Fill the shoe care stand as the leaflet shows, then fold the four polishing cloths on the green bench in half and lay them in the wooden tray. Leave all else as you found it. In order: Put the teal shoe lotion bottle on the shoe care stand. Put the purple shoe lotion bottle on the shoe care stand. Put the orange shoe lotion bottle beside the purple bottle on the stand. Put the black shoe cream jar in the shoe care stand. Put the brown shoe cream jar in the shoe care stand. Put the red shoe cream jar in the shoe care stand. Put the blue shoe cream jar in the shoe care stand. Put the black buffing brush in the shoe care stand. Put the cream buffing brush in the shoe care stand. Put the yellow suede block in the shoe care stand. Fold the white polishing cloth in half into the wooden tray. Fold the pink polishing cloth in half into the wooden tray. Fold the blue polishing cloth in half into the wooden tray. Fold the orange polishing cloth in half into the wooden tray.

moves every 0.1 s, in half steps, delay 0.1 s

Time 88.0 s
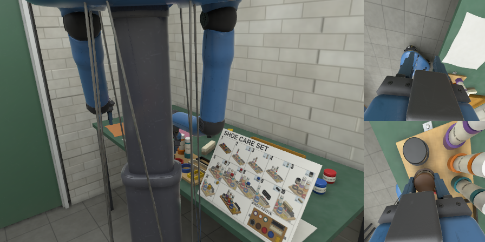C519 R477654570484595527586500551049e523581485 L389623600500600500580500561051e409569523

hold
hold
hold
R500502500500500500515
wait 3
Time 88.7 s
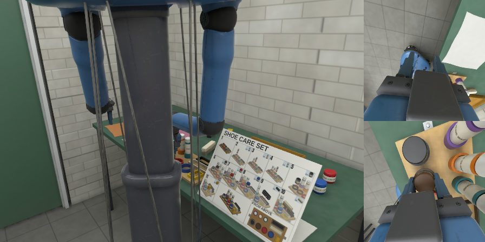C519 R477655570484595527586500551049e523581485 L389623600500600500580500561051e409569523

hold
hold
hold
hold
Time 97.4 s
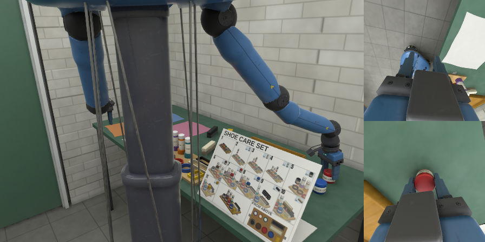C519 R660659513517598504526500403049e583561492 L389623600500600500580500561051e409569523

R500500500500500500490
R500498500500500500490
hold
hold
hold
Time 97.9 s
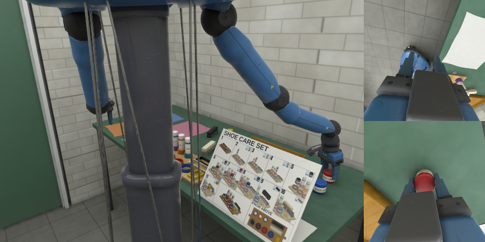C519 R660659513517599504526500403049e583561493 L389623600500600500580500561051e409569523

hold
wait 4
R500488500
R500476500
R499462498
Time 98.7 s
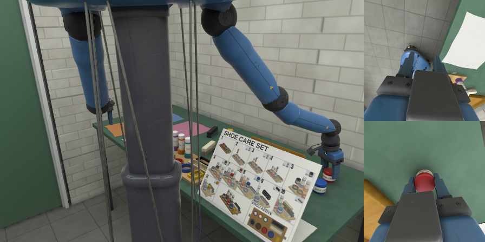C519 R660657513517598504526500403049e583561492 L389623600500600500580500561051e409569523

R497452499
R497448502
R495448508
R491452520500496500500
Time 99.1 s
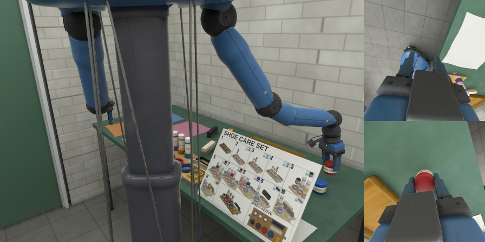C519 R660647514517598504526500403049e576566491 L389623600500600500580500561051e409569523

R485460533500492500500
R476470553500488500500
R466476571500482500500
R461484581500480500500
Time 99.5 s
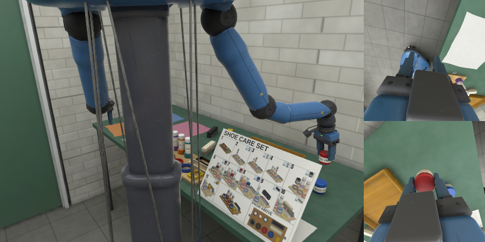C519 R654638525517598506535500406049e571569494 L389623600500600500580500561051e409569523

R460486587501480502500
R458486588501480502500
R459486585500480500500
R456486584500480500500
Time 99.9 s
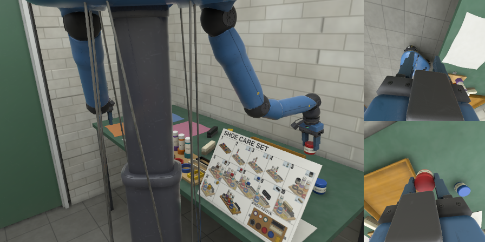C519 R646635542515599508547500412049e568569498 L389623600500600500580500561051e409569523

R452484582502480499500
R447486581503480501500
R442486577501480502500
R437486573500478500500
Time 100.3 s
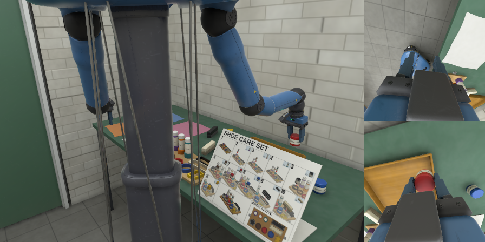C519 R634632562514598511562500421049e564569506 L389623600500600500580500561051e409569523

R434486568500478500500
R429486563500478500500
R427486560501478502500
R423486558501478502500
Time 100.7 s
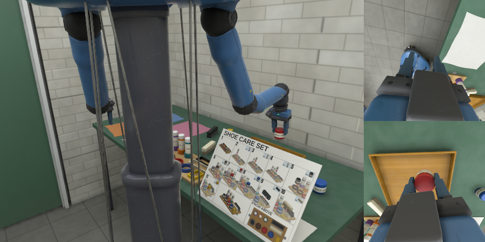C519 R618629577512598513574500433049e558570510 L389623600500600500580500561051e409569523

R421488554500480500500
R418488549500480500500
R415486546501480502500
R415486541501478502500
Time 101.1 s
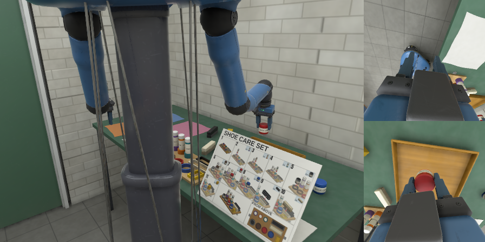C519 R600627588510598515584500445049e551571513 L389623600500600500580500561051e409569523

R412488536500478500500
R409490531500478500500
R407488525500478500500
R406488519501478502500
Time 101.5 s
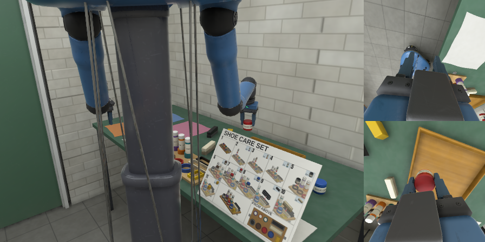C519 R583624595508598516591500458049e546572513 L389623600500600500580500561051e409569523

R404490513501476502500
R403490504500476500500
R405490496498478501500
R405492484498480501500
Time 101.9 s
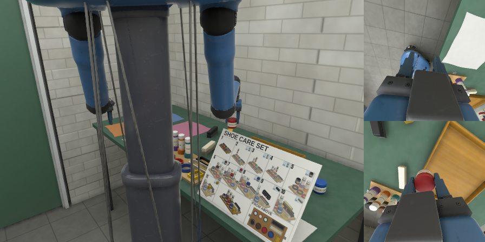C519 R559622597504598517597500477049e536575510 L389623600500600500580500561051e409569523

R406494479501480502500
R408494470501478502500
R411494464500478500500
R412496458500480500500
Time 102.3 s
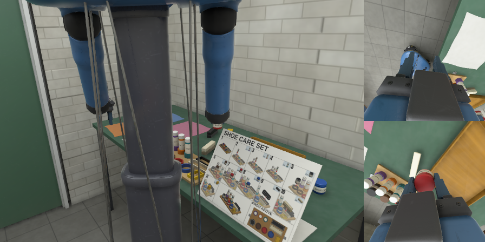C519 R541621592502598518600500491049e531577505 L389623600500600500580500561051e409569523

R414496457498480501500
R415496454498478501500
R415498452499476503500
R419498449501474502500
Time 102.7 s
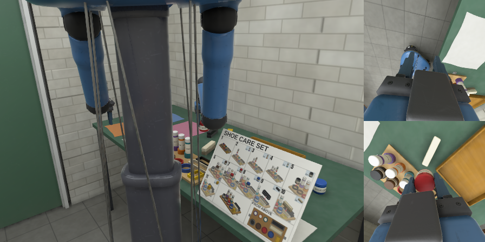C519 R520620581498598517600500510049e526580493 L389623600500600500580500561051e409569523

R419498447500474500500
R422500440498472501500
R426502438498472501500
R427502437500470500500
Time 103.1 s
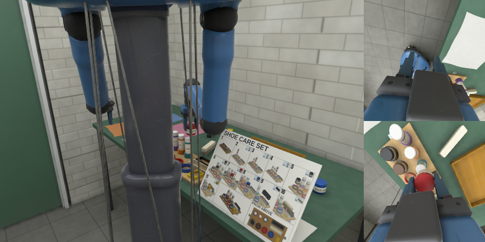C519 R502620568495599516595499530049e526581484 L389623600500600500580500561051e409569523

R433504438500470500500
R444514448499474503500
R457526458499480503500
R474538474498488501500
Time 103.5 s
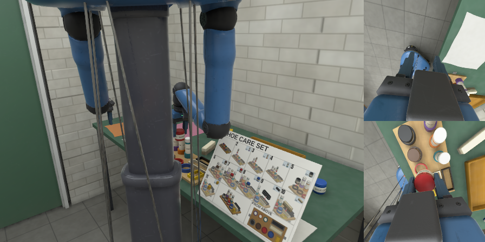C519 R490623557492598516588500548049e528581477 L389623600500600500580500561051e409569523

R487546487
R495550496
R499552498
R500552500
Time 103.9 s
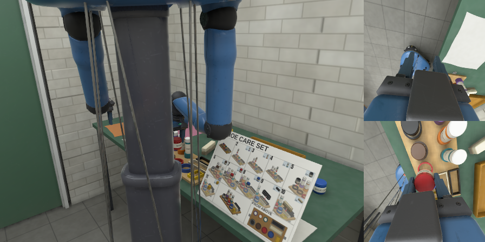C519 R488635555491599514587500550049e529581475 L389623600500600500580500561051e409569523

R500550500
R502548499
R502544499
R500532500
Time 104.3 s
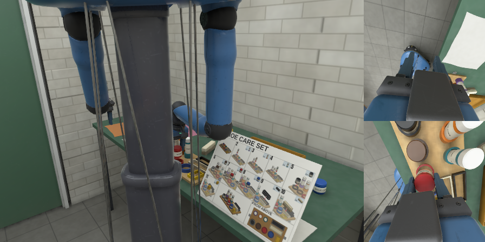C519 R488646555491599515587500550049e529581475 L389623600500600500580500561051e409569523

R500518500
R500508500
hold
hold
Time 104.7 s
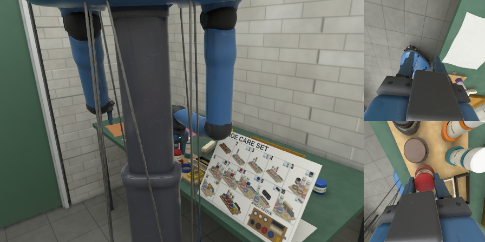C519 R488648555491599515587500550049e529581475 L389623600500600500580500561051e409569523

R500502500
R500506500
R500508500
R500508500
R500508500
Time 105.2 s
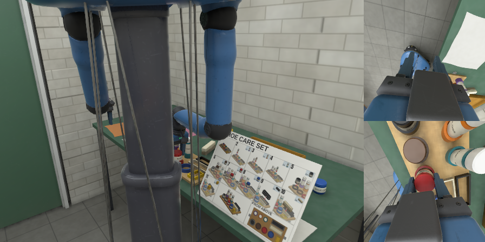C519 R488650555491599515587500550049e528581476 L389623600500600500580500561051e409569523

R500506500
R500504500
hold
hold
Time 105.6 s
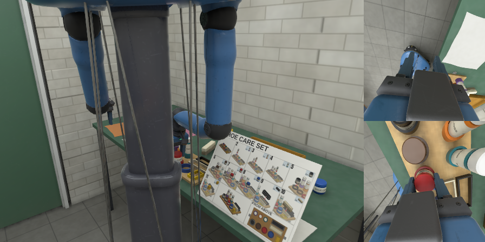C519 R488651555491599515587500550049e528581476 L389623600500600500580500561051e409569523

hold
R502502499
R501508497
R499510498
R500510500
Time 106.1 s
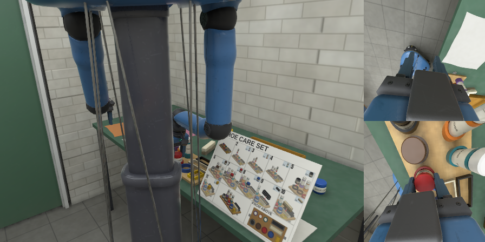C519 R488653555491599515587500550049e528581476 L389623600500600500580500561051e409569523

R500510500
R500508500
R500504500
hold
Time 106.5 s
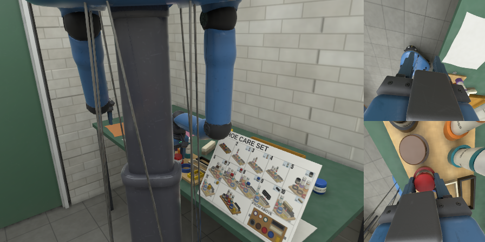C519 R488655555491599515587500550049e528581476 L389623600500600500580500561051e409569523

hold
R500500500500500500515
hold
hold
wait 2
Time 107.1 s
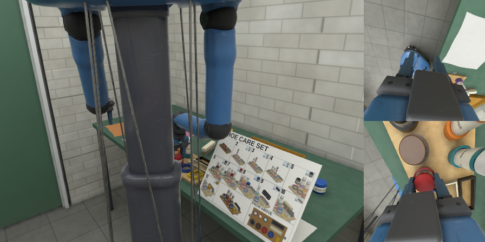C519 R488655555491599515587500550059e528581476 L389623600500600500580500561051e409569523

hold
hold
hold
R500490500
R502476499
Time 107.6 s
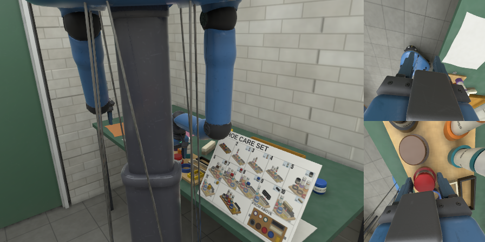C519 R488654555491599515587500550064e528581476 L389623600500600500580500561051e409569523

R501460497
R501446497
R501434497
R503430498
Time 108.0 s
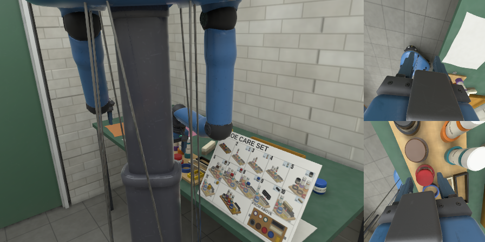C519 R488644555491598515587500550064e529581475 L389623600500600500580500561051e409569523

R504430500
R509432506500502500500
R524442520497510499500
R543456534496518498503
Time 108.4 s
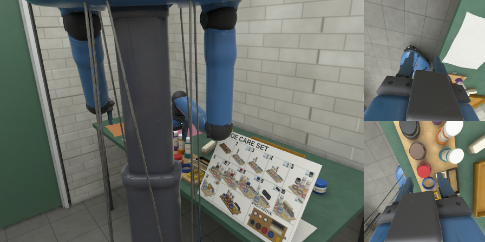C519 R490629556491598515588500548064e529581475 L389623600500600500580500561051e409569523

R560476550493524497500
R570492560493528497504
R577500563493530497500
R579500562493532497500
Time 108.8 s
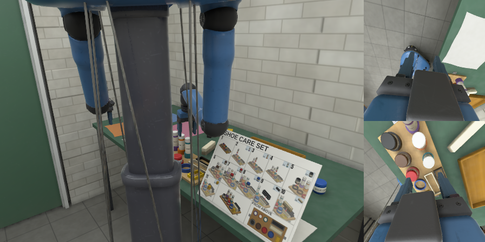C519 R506625569496599511596501528068e526581485 L389623600500600500580500561051e409569523

R580502556493530497500
R582502552494530499500
R586504547496528498500
R589504541496526498503
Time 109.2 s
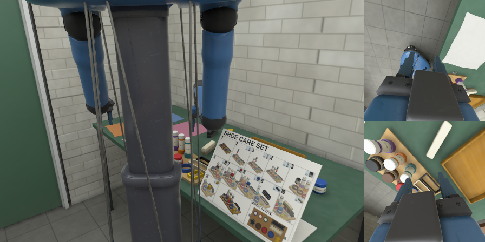C519 R522625579498600507600501508068e526580495 L389623600500600500580500561051e409569523

R592506537496526498500
R594508533497526499500
R592508527496524500500
R594508521496524500500
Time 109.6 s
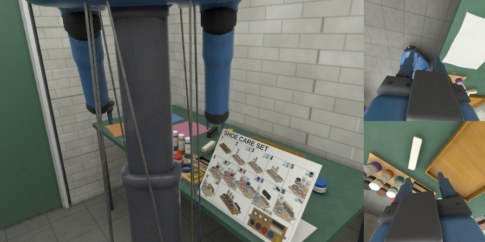C519 R545627588499600504599501486071e532576507 L389623600500600500580500561051e409569523

R596508513497522499500
R598508502497522499500
R597508493497522499500
R596508484497522499500
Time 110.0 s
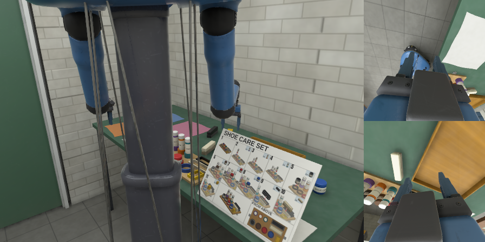C519 R566629589499600501595501469071e540573513 L389623600500600500580500561051e409569523

R593510475497524499500
R591510469499528498500
R588508459501528497500
R586508453501526497500
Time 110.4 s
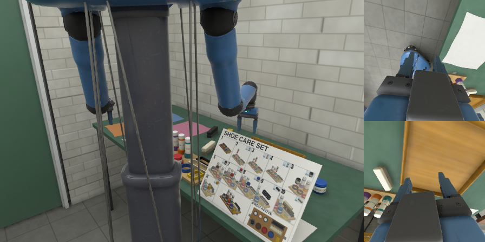C519 R587631582500600500587500451071e547572512 L389623600500600500580500561051e409569523

R583508448500524500500
R581508445500524500500
R578508439500524500500
R574508437499524498500
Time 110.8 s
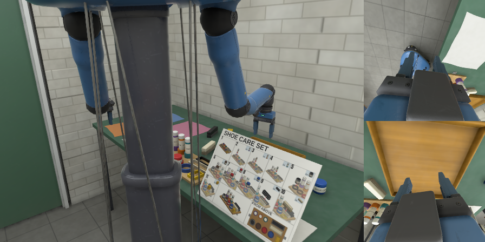C519 R605633569499600500576501435071e553572508 L389623600500600500580500561051e409569523

R571508432499524498500
R568508427500524500500
R561508424500524500500
R557508422499524498500
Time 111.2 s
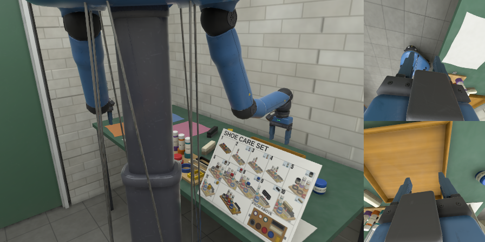C519 R619635554499600500563501422071e558572502 L389623600500600500580500561051e409569523

R552508418499524498500
R547506414500524500500
R540506409500524500500
R534506408499524498500
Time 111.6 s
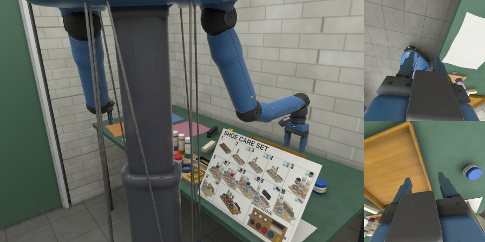C519 R630637535499600501548501412071e560573495 L389623600500600500580500561051e409569523

R526506406499524498500
R520506405500524500500
R520506405500524500500
R518506404497524499500
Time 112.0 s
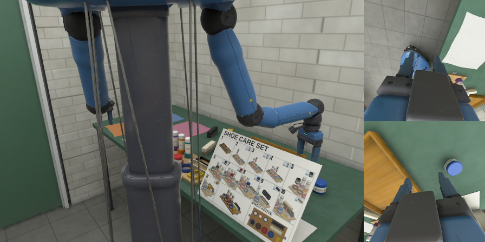C519 R635639514500600501531501405071e559575488 L389623600500600500580500561051e409569523

R517506411497522499500
R515508422500520500500
R511512439500516500500
R508518457497510499500
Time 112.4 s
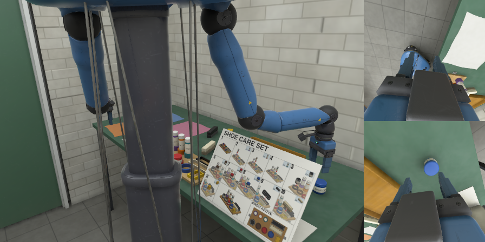C519 R638640498500600501517501401071e559575484 L389623600500600500580500561051e409569523

R505522478
R502520492500500500500
R500512500
hold
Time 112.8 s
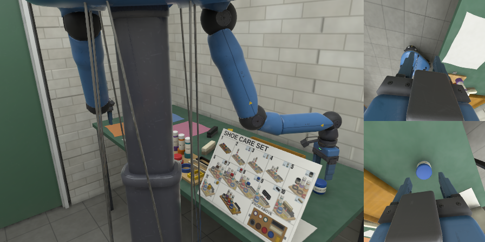C519 R639645493500600500514500401071e560575482 L389623600500600500580500561051e409569523

hold
hold
R500508500
R500518500
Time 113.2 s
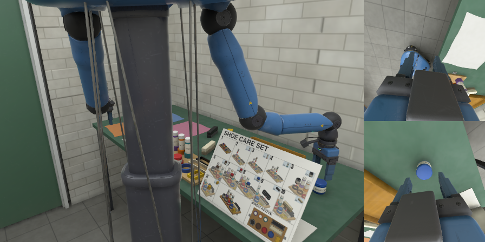C519 R639645494500600500514500401071e560575482 L389623600500600500580500561051e409569523

R503524501
R503528501500500500497
R500530500
R498530501
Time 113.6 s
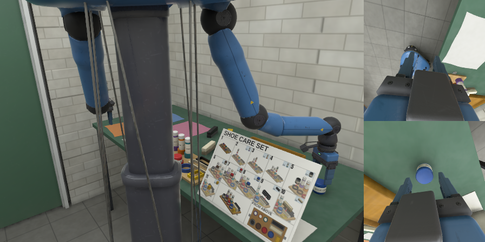C519 R639651494500600500514500401071e562575482 L389623600500600500580500561051e409569523

R500530500
R500528500
R500522500
R500516500
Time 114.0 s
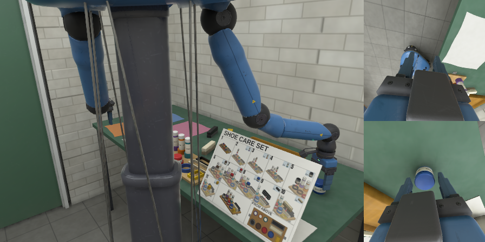C519 R639658494500600500514500401068e564574483 L389623600500600500580500561051e409569523

R500510500
hold
hold
hold
R499498498500500500460
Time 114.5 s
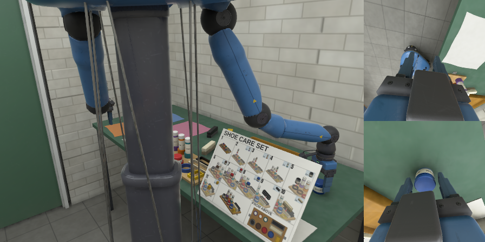C519 R639659494500600500514500401068e565573483 L389623600500600500580500561051e409569523

R500500500500500500460
R500500500500500500460
hold
R500500500500500500460
R500500500500500500460
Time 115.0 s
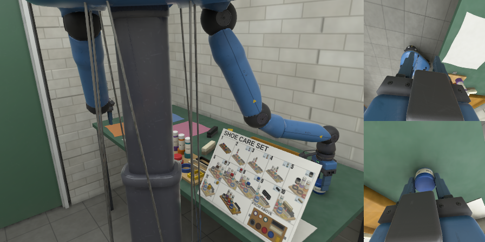C519 R639659494500600500514500401049e565573483 L389623600500600500580500561051e409569523

R500500500500500500490
R500500500500500500490
R500500500500500500490
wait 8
R500502500
hold
hold
R500490500
R500478500
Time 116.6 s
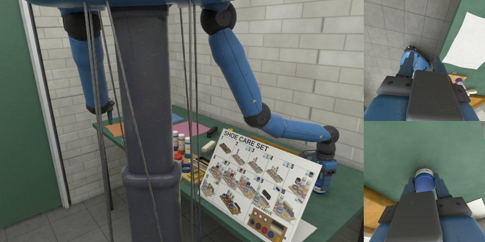C519 R639659494500600500514500401049e564574483 L389623600500600500580500561051e409569523

R500464500
R498452501
R499446503
R498448508
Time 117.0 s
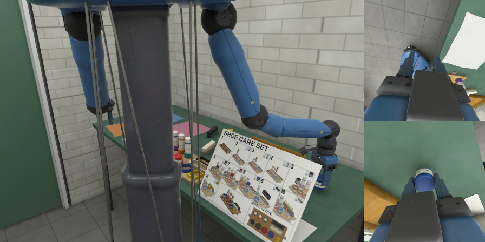C519 R639650494500600500514500401049e561575482 L389623600500600500580500561051e409569523

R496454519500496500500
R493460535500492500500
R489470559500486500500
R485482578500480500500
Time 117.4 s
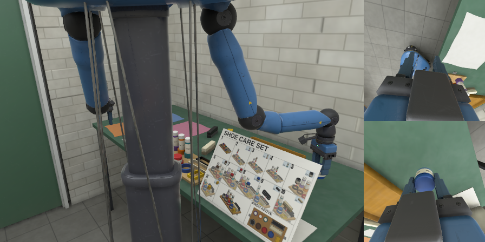C519 R638641500501600500519500402049e559575484 L389623600500600500580500561051e409569523

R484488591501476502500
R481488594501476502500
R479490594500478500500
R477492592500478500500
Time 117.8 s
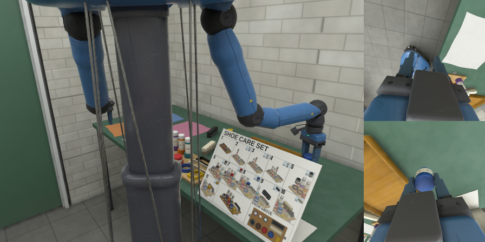C519 R634638520500600500536500407039e560574491 L389623600500600500580500561051e409569523

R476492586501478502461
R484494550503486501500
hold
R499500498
